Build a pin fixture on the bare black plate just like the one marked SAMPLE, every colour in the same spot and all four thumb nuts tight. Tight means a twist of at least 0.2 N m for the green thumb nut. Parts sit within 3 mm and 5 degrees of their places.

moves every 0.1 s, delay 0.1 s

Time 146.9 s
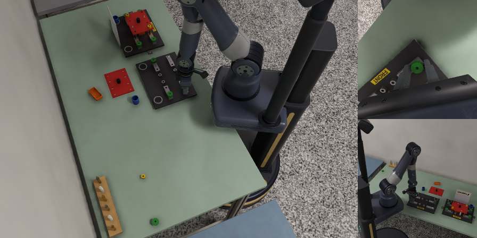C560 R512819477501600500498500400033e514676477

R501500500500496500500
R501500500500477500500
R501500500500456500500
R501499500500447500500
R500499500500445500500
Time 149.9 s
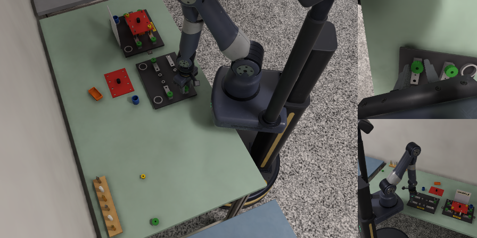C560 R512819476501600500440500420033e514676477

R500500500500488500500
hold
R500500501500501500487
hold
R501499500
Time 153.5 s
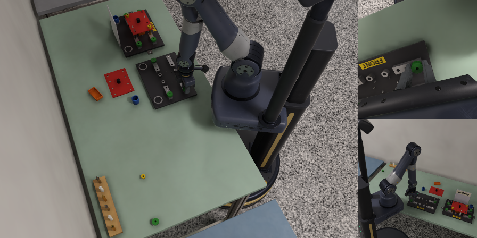C560 R512820477501600500517500401025e514676477

R501499500500511500500
hold
hold
R501499500500500500510
R501499500500500500508
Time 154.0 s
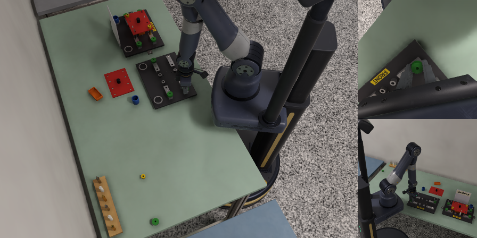C560 R512820477501600500498500400025e514676477

hold
R500500500
R500500500500487501500
R500500500500465501500
R501500501500451500500
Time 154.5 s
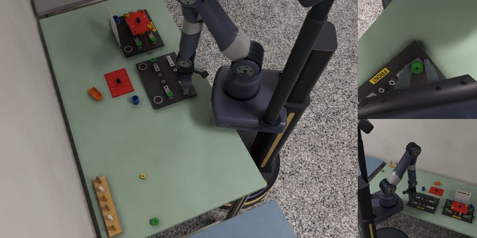C560 R512820476500600500513500401033e514676477

R500500501500445500500
R500500500500445500500
R501499500500445500500
R501499500500446500500
R500500500500446500500
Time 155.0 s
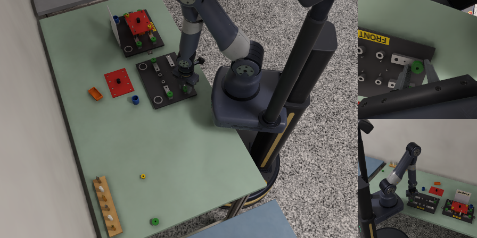C560 R512819477501600500592499460033e514676477

R500500500500445500500
R501500500500444500500
R501499500500445500500
R500500500500445500500
R500500501500445500500
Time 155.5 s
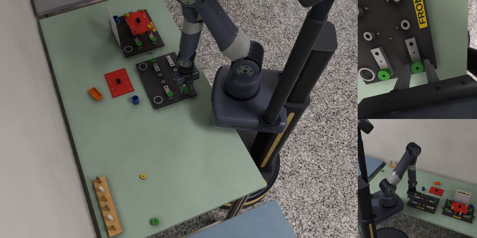C560 R512819476501600500581500559033e514676477

R501500501500445500500
R501499500500445500500
R501499500500445500500
R500500500500446500500
R500500500500446500500
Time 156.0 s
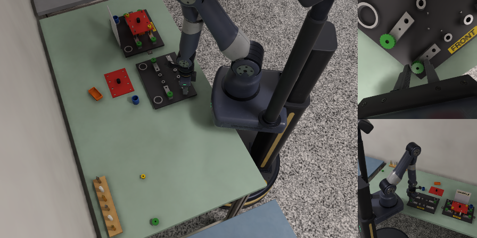C560 R512819477501600500490500599033e514676477

R500500500500445500500
R501500501500445500500
R501500501500445501500
R501499500500445501500
R500499500500445500500
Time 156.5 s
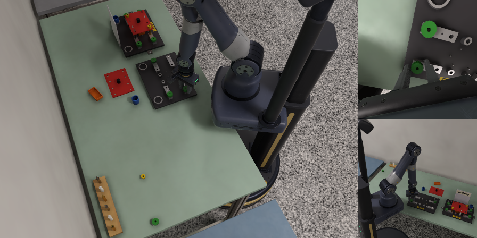C560 R512820477501600500414501550033e514676477

R500500500500445500500
R501500500500446500500
R501500500501445500500
R500500500500445500500
R500500500500445500500
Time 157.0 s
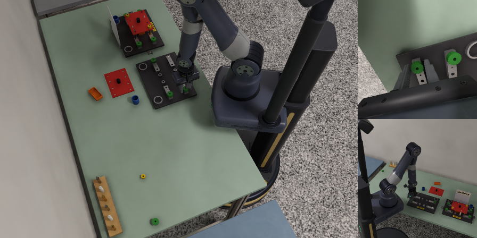C560 R512820476501600500413501451033e514676477

R501499501500458500500
R501499500500480500500
hold
hold
R500500501500500500487
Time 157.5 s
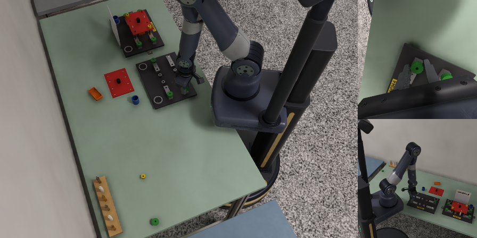C560 R512820476501600500456500410033e514676476

hold
hold
hold
hold
hold
R501500500500512501500
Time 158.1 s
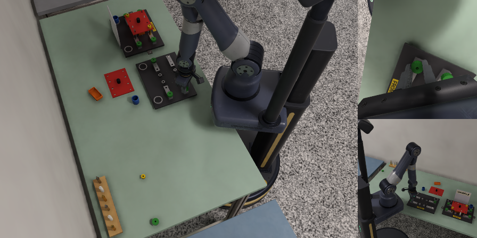C560 R512820477501600500456500410025e514676477

R501500500500535501500
R501500499500550500500
R501500499499554500500
R500500499499555500500
R500500499500556500500
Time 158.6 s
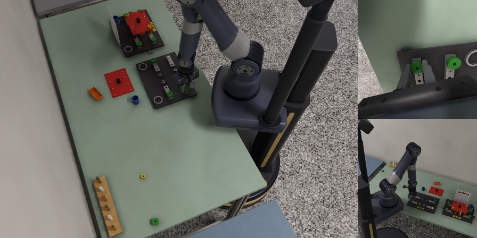C560 R512820477500600500411500455025e514676477

R500500499500555500500
R500500499499554500500
R500500500499555500500
R500500500500555500500
R500500500500555500500
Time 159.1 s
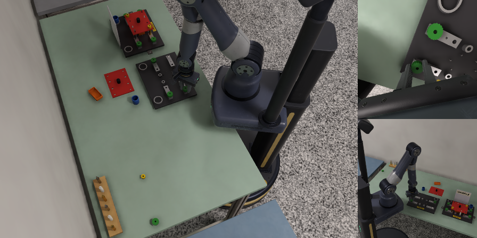C560 R512820477501600500416501555025e514676477

R500500500500555500500
R500500500500555500500
R500500500500555500500
R500500500500555500500
R500500500500555500500
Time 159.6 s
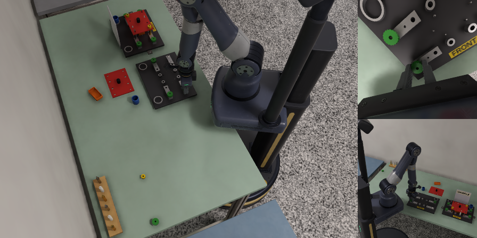C560 R512820477501600500506500600025e514676477

R500500500500555500500
R500500500500555501500
R500500500500554501500
R500500500500555500500
R500500500500555500500
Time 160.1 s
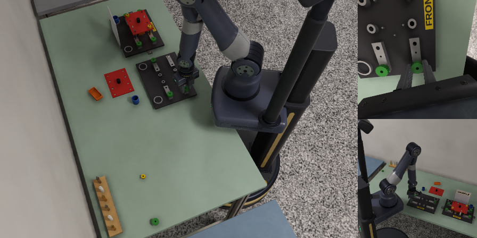C560 R512820477501600500589499545025e514676477

R500500500500555500500
R500500500500556501500
R500500500500555501500
R500500500500554500500
R500500500500554500500
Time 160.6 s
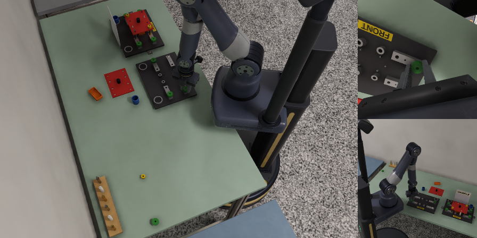C560 R512820477501600500584499445025e514676477

R500500500500555500500
R500500500500555501500
R500500500500542501500
R500500500500520500500
hold
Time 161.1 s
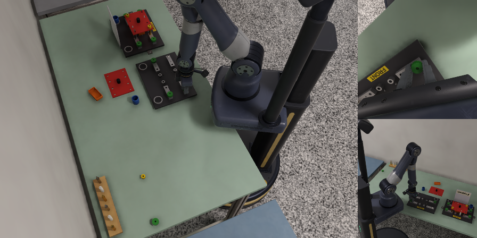C560 R512820477501600500502500400025e514676477

hold
R500500500500500500510
R500500500500500500508
hold
R501499500
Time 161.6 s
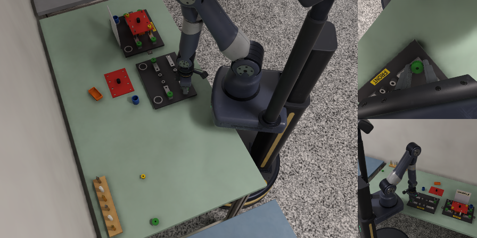C560 R512820477501600500498500400033e514676477

R501499500500496500500
R501500500500479500500
R501500500500460500500
R501500500500451500500
R500500500500450500500
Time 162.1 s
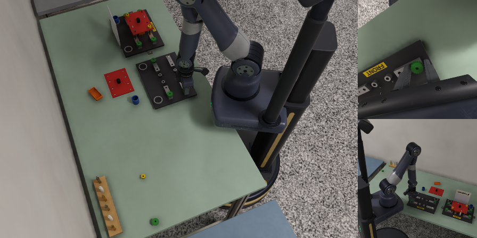C560 R512820476501600500529500404033e514676477

R500500500500450500500
R501499501500450500500
R501499501500450500500
R501500500500450500500
R500500500500450500500
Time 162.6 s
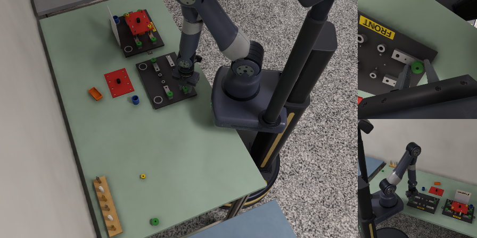C560 R512820477501600500595499468033e514676477

R500500500500450500500
R500499500500449500500
R501499500500450500500
R501500500500450500500
R501500501500454500500
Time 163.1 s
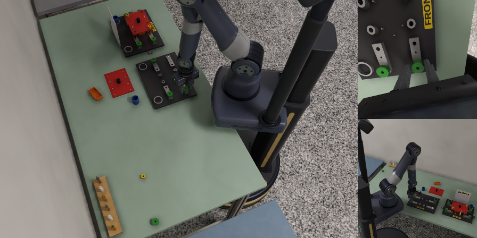C560 R512820476500600500580500560033e514676477

R500500501500471500500
R500500500500490500500
hold
R501499500500500500482
hold
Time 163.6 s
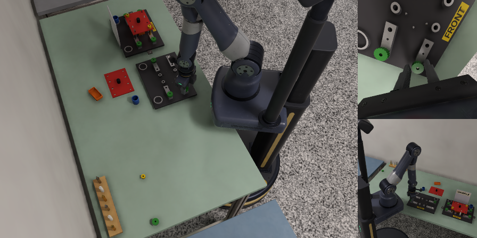C560 R512820476500600500546500589033e514676477

hold
hold
hold
hold
R500500500
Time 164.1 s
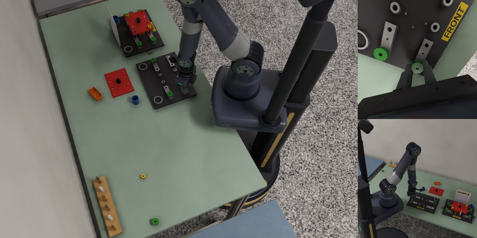C560 R512820477500600500546500589025e514676477

hold
R500500500500504500500
R500500500500521500500
R500500500500540500500
R500500500500549500500
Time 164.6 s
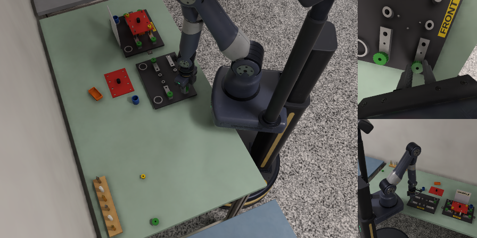C560 R512820477501600500564500576025e514676477

R500500500500551500500
R500500500500550500500
R500500500500550500500
R500500500500550500500
R500500500500550500500
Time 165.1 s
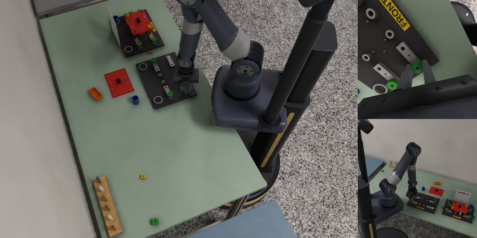C560 R512820477501600500600499491025e514676477

R500500500500550500500
R500500500500550500500
R500500500500551501500
R500500500500552501500
R500500500500551500500
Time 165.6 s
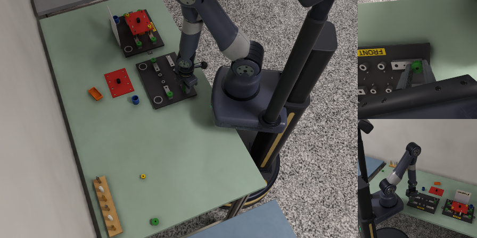C560 R512820477500600500542500409025e514676477

R501500500499547500500
R502500500500530500500
R502500500
R501500500500501500500
hold
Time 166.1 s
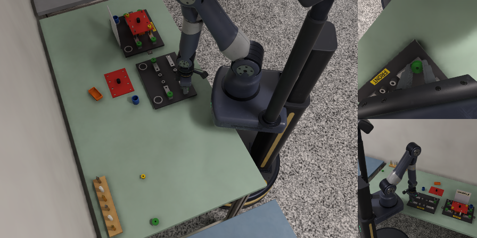C560 R512820477501600500498500400025e514676477

hold
R501500500500500500510
hold
hold
hold
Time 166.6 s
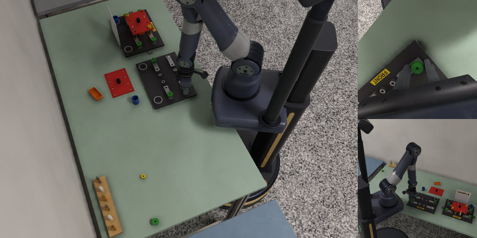C560 R512820477501600500498500400035e514676477

hold
hold
R500486497500498500500
R499474491500495500500
R496477475500486500500
R491486460500477500500
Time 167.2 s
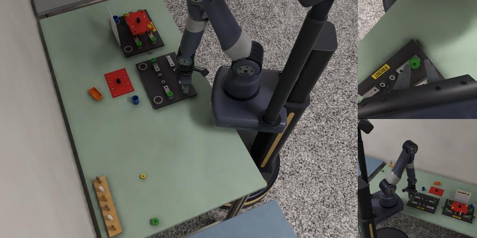C560 R511812471501600500508500400035e522669470

R489494452500473500500
R489499450499472500500
R490502449499471500500
R490502450499471500500
R489502450499471500500
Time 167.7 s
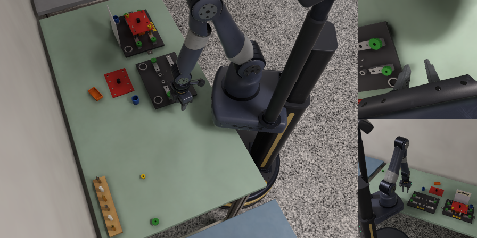C560 R506811447501600501553501416035e523669453

R489502449499471500503
R489502450499471500500
R489502450499472500500
R489502450499472500500
R490502450500471500500
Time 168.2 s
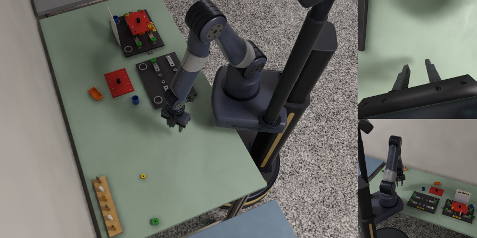C560 R500812416500600501592500460038e524674433

R490502451500471500500
R489502451499472500500
R489501451499472500500
R490501451499472500500
R490501451499471500500
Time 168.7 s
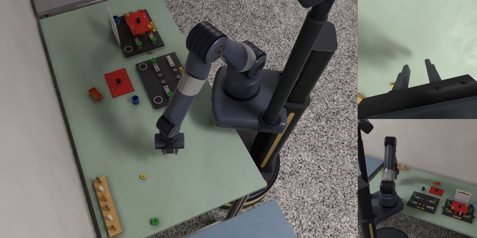C560 R495813391500600501600500509038e525679421

R489501451499472500500
R489501451499472501500
R490502451500471501500
R490501452500472500500
R489501451499472500503
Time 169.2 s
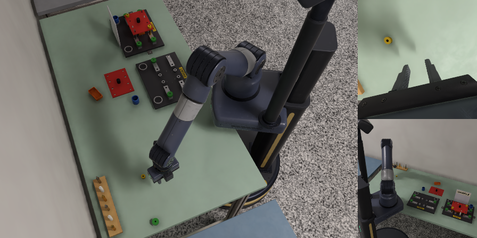C560 R490815364500600501580500560038e524689408

R489501451499472500500
R490501451500471500500
R490502452500472500500
R491503454499474500500
R492508463499479501500
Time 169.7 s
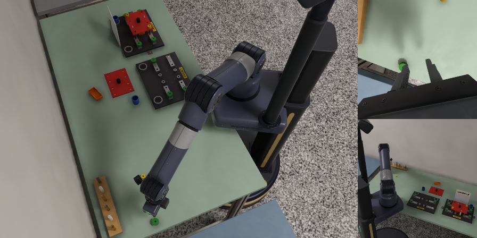C560 R484816334500600501534499594041e523710394

R494512474499484501500
R497508487499492500500
R499502497
hold
hold
